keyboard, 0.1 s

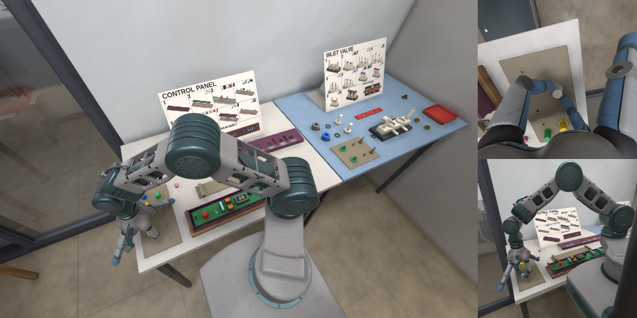R -316 726 247, 0 100 0, -84 0 54, 25, tips 0 -22 157, 124 0 138, 0 22 157, -124 0 139. Base. Head -23 52. Camera 759, 0 79 61, 100 0 0

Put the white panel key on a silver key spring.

> x2 thumb 0 1 0 middle 0 -1 0
